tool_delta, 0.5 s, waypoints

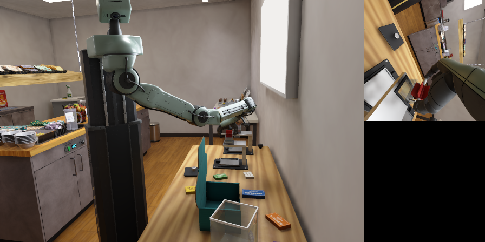R 271 395 1557, 13 79 60, -98 0 21, 49, tips 20 12 149, 20 105 150, 8 54 76, -13 51 67. Base. Camera 607, -1 19 98, 100 4 0

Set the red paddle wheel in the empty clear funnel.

R516500519500500500485t501516499i501483500m500500500r500500500 B500500500
